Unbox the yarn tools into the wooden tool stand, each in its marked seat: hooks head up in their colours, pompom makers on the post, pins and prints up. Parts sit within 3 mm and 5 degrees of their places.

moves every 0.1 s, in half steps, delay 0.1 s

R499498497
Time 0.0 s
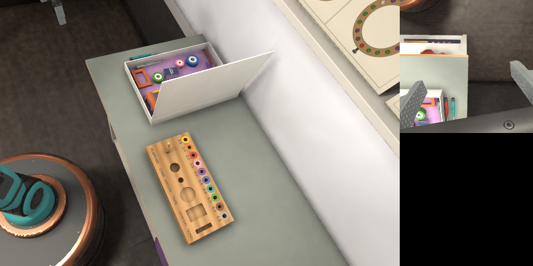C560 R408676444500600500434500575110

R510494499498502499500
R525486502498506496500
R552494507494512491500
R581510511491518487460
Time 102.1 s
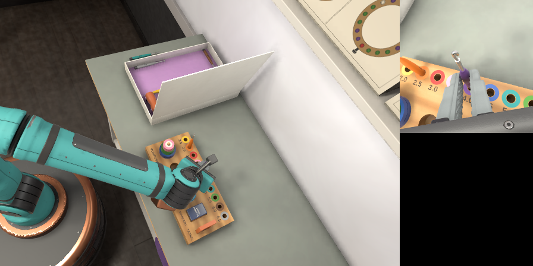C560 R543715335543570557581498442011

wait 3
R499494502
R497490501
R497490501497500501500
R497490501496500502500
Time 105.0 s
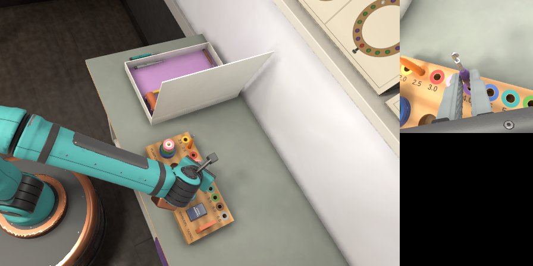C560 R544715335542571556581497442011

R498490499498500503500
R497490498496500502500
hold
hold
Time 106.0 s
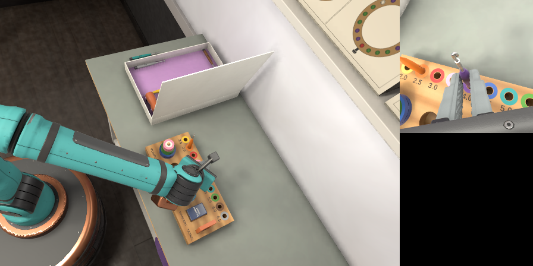C560 R543715335541573554581498442011

R497510501
R498510503
R498512503
R499512502
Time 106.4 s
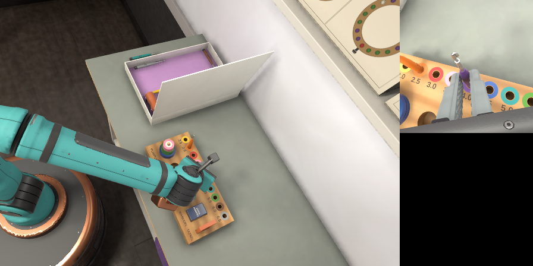C560 R543717335540574554581498442011

R497510501
R497510501
R497510501
R497510501
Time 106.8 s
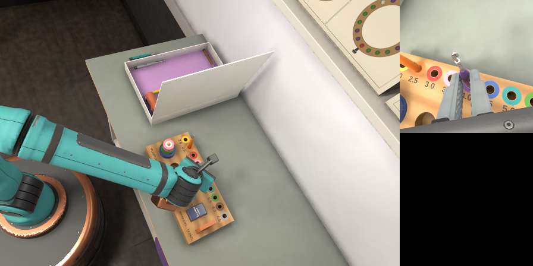C560 R543719335540574554581498442011

R497510501
R497510501
R497510501
R497510501
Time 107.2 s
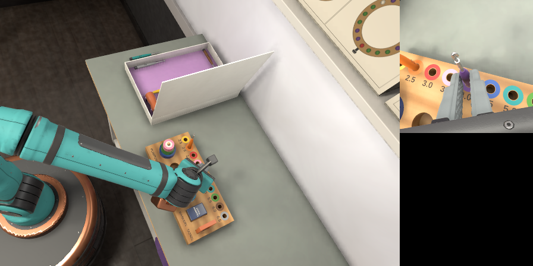C560 R543721335540574554581498442011

R497508501
hold
hold
R497500501500498500510
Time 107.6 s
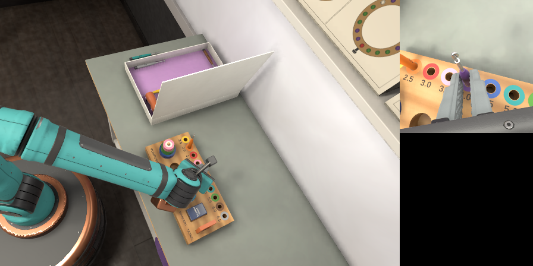C560 R543722335541574554581498442011

R497500501500498500509
hold
hold
R495492497
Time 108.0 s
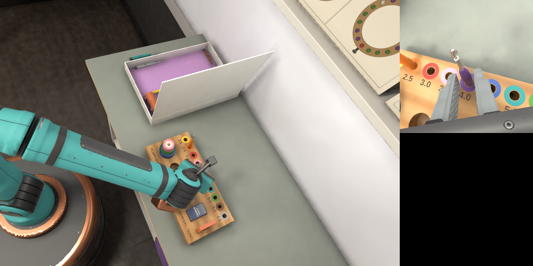C560 R543723335540574554582498442020

R490480486
R474464477
R444452477
R412450485498502499500
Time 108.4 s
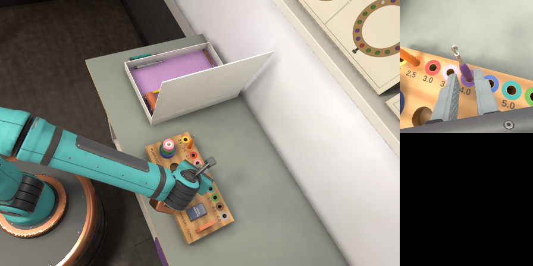C560 R541719333540574554582498442020

R387458507
R373470529
R369482550498500499500
R373488567498500499500
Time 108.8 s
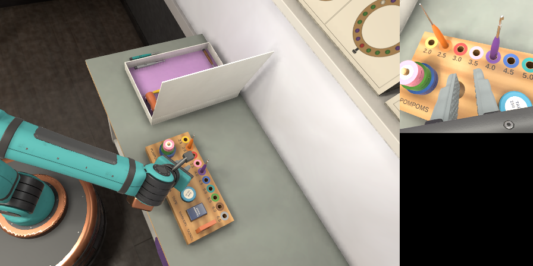C560 R523713334541574553581497442020

R379492580497500498500
R388492592
R397492603
R407494611
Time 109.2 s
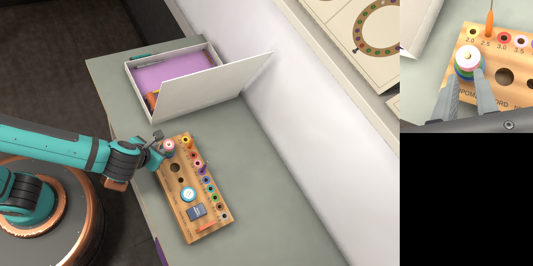C560 R503712348542574552581495441020

R421494618500500500500
R435496627498500499500
R450496632496498500500
R463496635496494500500
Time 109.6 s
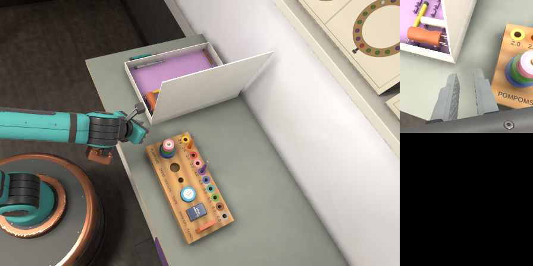C560 R490712368543575551580494441020

R479498638489486498500
R494500641485480498500
R510502643479472496500
R522504641475466494500
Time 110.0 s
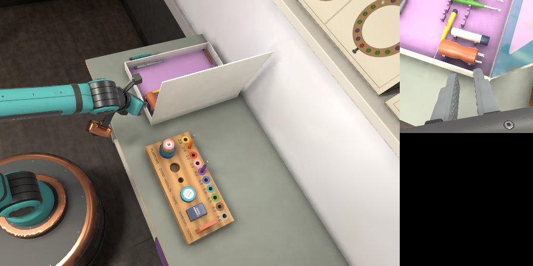C560 R486712391540578548584489447020

R536508638473462495500
R546510633473460495500
R558512626473458497500
R565512619473458497500
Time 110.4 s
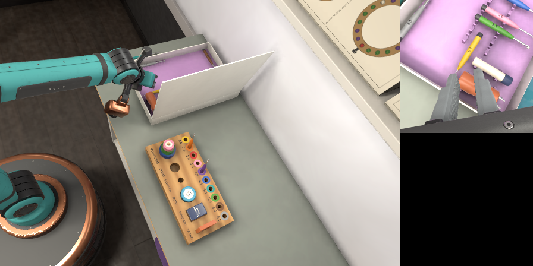C560 R492713414533584543593479469020

R573514610475458498500
R580516607478456498500
R588518600479456499500
R594520599479456499500
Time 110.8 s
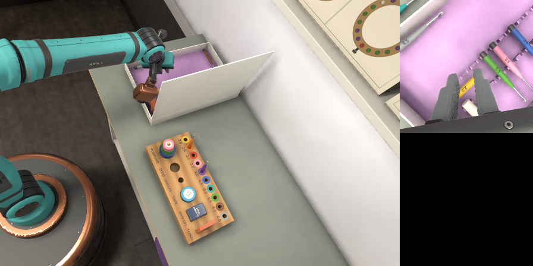C560 R504716433524590537597476497020

R600522593481458500500
R603524588483460501500
R607526581485462502500
R611528579487466501500
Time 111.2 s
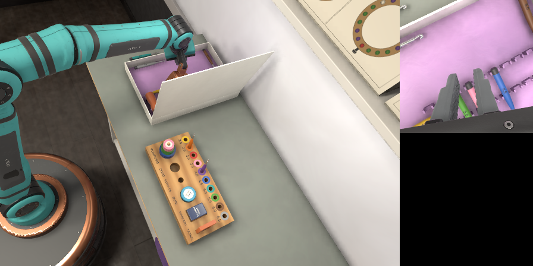C560 R521720449515594531595478524020

R613530576490470501500
R612530570494476501500
R603530562
R590526552
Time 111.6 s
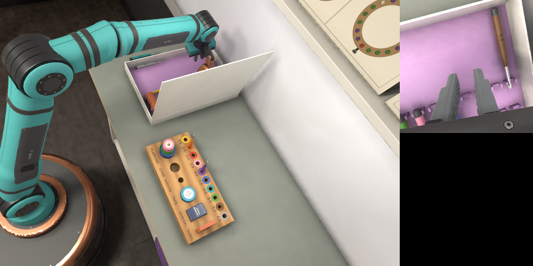C560 R540725462508596527589481541020

R569522544
R550516534
R528508520
hold
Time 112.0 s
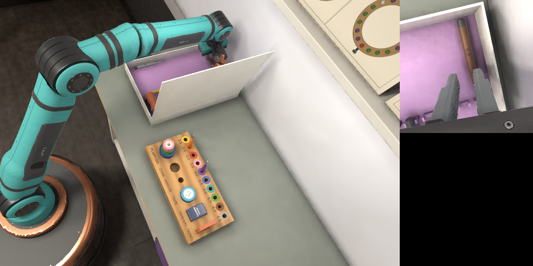C560 R552730469508596527589481542020

R502498501
hold
hold
R502512501
R505526503500498500500
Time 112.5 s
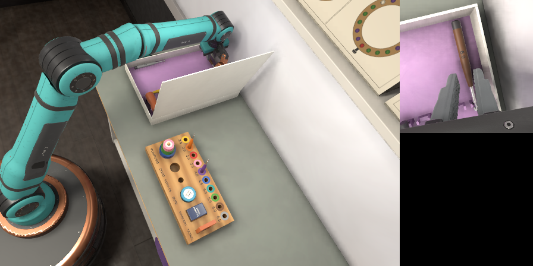C560 R553730470508596527589481542020

R508536503
R506536501
R503526499
R500516500
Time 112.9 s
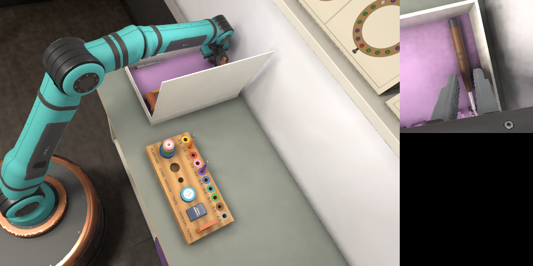C560 R554735471508596527588481543020

R500506500
hold
hold
R500498500500500500480
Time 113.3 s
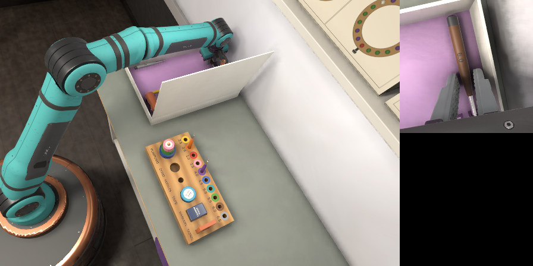C560 R554738471508596527588481543020

hold
hold
R498498499
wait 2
R496476495
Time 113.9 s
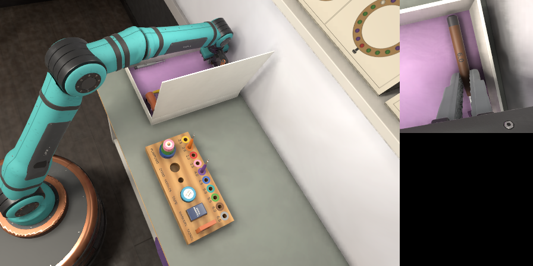C560 R554738471508596527588481543011

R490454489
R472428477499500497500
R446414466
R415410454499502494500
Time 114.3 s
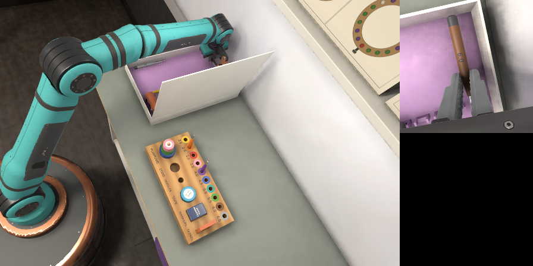C560 R552730469508596527588480543011

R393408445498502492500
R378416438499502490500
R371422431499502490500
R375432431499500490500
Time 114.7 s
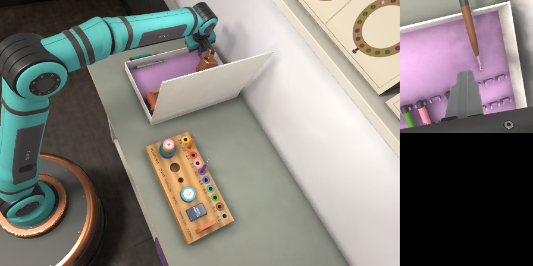C560 R535716459513595527588476542000

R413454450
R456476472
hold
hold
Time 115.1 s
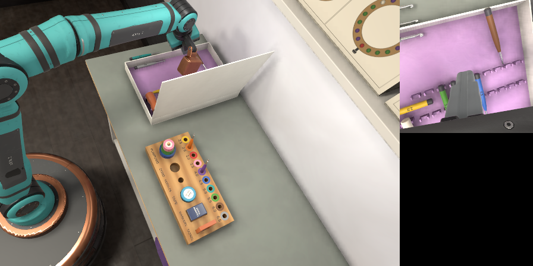C560 R521709451517595526587473542000

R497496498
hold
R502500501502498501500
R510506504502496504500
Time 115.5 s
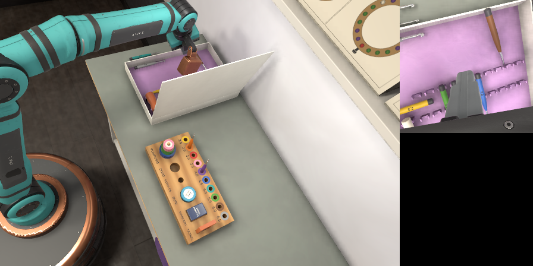C560 R521709451517595526587473542000

R520516510504490509500
R529528521507484516500
R540540534511480521519
R548550547513476525500
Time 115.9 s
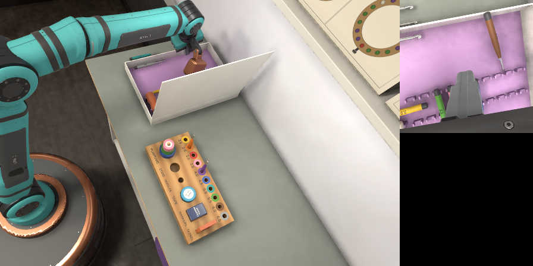C560 R524712454509595529585477547000

R554552550515474526500
R557548548516474527500
R557540541516476524500
R554534531515478521500
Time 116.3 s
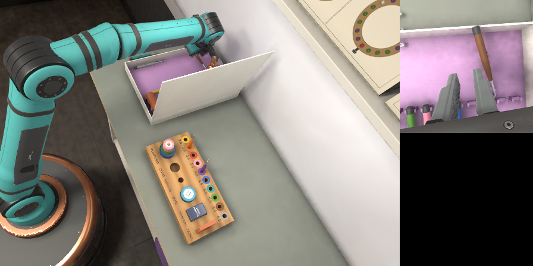C560 R534721462490592537580486558019

R545530519513482517500
R533526511510488514500
R521522504508492510500
hold
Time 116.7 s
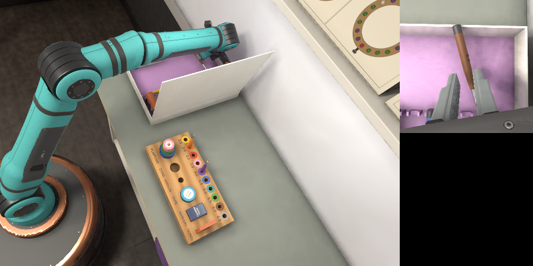C560 R541726466477588541576490565019

hold
hold
R494512501
R492526505
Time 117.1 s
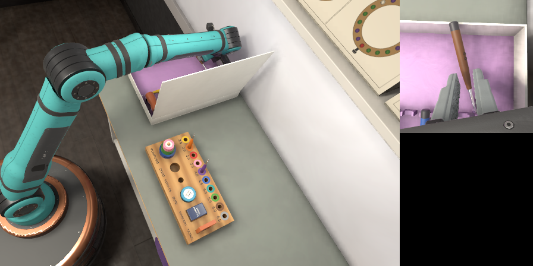C560 R542728466475587542575490565019

R490534508
R492532509
R495522508
R497514505
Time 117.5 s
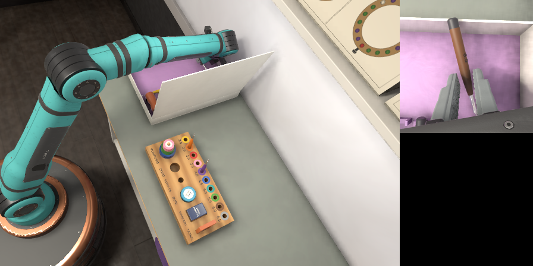C560 R541733467475587542575490565019

hold
hold
hold
R498498499500498500481
hold
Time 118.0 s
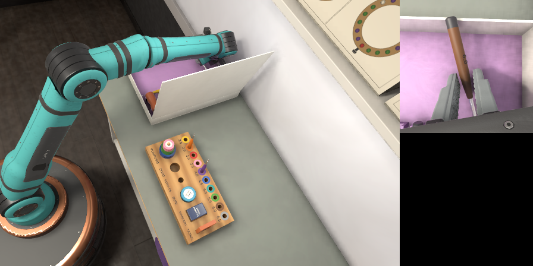C560 R541735468475587542575490565019

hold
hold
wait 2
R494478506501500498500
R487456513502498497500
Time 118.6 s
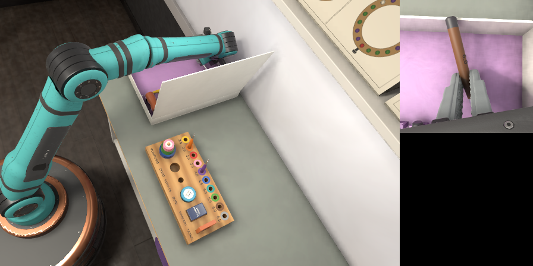C560 R541735468474587542574490566011

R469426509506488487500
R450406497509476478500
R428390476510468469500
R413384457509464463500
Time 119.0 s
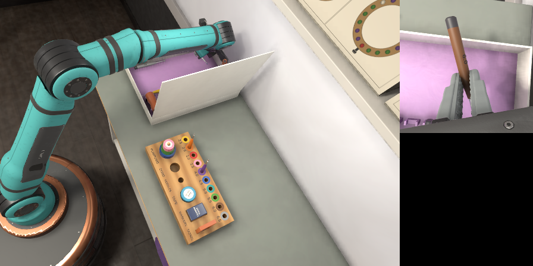C560 R536723469478587543567482572011

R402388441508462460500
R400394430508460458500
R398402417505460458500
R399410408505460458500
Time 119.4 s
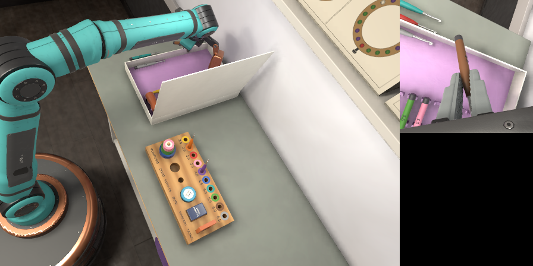C560 R520705459489589544543464583011

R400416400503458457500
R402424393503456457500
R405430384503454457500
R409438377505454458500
